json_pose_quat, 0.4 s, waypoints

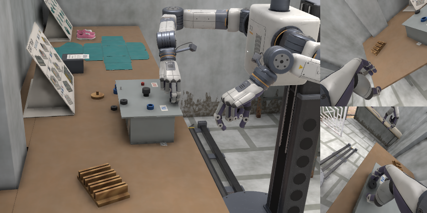R 461 58 132, 0 0 -100, 3 100 0, 44, tips 15 18 124, 24 76 125, 7 77 125, -10 40 66, -22 39 60. L 379 481 219, 0 0 -100, -100 0 0, 42, tips 15 -18 124, 24 -76 126, 7 -75 126, -10 -40 66, -22 -40 59. Base. Camera 792 1525 752, -17 -90 -40, -98 18 3
{"right": {"position": [0.461, 0.058, 0.132], "rotation": [0.002, -0.013, -1.000, 0.001], "gripper": 0.044, "thumb": [0.015, 0.018, 0.124], "index": [0.024, 0.076, 0.125], "middle": [0.007, 0.077, 0.125], "ring": [-0.010, 0.040, 0.066], "little": [-0.022, 0.039, 0.060]}, "left": {"position": [0.379, 0.481, 0.219], "rotation": [0.002, -0.705, 0.709, 0.001], "gripper": 0.042, "thumb": [0.015, -0.018, 0.124], "index": [0.024, -0.076, 0.126], "middle": [0.007, -0.075, 0.126], "ring": [-0.010, -0.040, 0.066], "little": [-0.022, -0.040, 0.059]}, "base": [0.000, 0.000, 0.000]}

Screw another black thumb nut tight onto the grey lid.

{"right": {"position": [0.462, 0.064, 0.130], "rotation": [0.000, -0.009, -1.000, -0.001], "gripper": 0.035, "thumb": [0.015, 0.022, 0.124], "index": [0.024, 0.072, 0.125], "middle": [0.006, 0.071, 0.125], "ring": [-0.010, 0.041, 0.065], "little": [-0.021, 0.039, 0.060]}, "left": {"position": [0.379, 0.482, 0.218], "thumb": [0.015, -0.017, 0.124], "middle": [0.007, -0.076, 0.126], "ring": [-0.010, -0.040, 0.065], "little": [-0.021, -0.040, 0.059]}}
